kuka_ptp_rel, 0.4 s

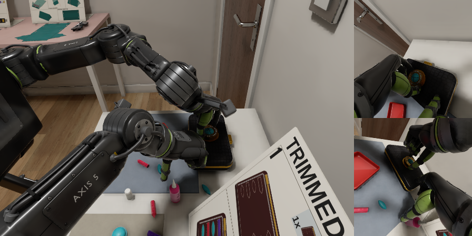R joints 95 21 -88 86 75 -60 30, 560 19 48, 3 1 -100, 78 63 3, 73, tips 15 -12 123, 16 108 123, 6 43 75, -10 40 66, -21 39 60. L joints 100 13 -96 65 65 -103 107, 613 134 59, 0 0 -100, -50 -86 0, 28, tips 14 -17 124, 15 -76 125, 7 -43 65, -10 -41 57, -21 -40 52. Torso joints 234. Base. Camera 604 -295 475, -13 74 -66, 99 13 -5

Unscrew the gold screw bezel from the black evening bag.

R: PTP_REL {A1 -0.24, A2 0.09, A3 -0.16, A4 0.19, A5 -0.31, A6 0.25, A7 0.18}
R: GRIP(70.9)
L: PTP_REL {A1 0.01, A2 -2.46, A3 -1.14, A4 -4.43, A5 1.94, A6 -2.24, A7 4.68}
L: GRIP(31.3)
L: SET_thumb({thumb_x -2.2, thumb_y 16.0, thumb_z 1.9})
L: SET_index({index_x -1.1, index_y -13.6, index_z 2.0})
L: SET_middle({middle_x 0.0, middle_y 0.0, middle_z 2.6})
L: SET_ring({ring_x -0.2, ring_y 1.1, ring_z 0.8})
L: SET_little({little_x -0.3, little_y 1.2, little_z 1.0})
SET_torso({t1 2.9})
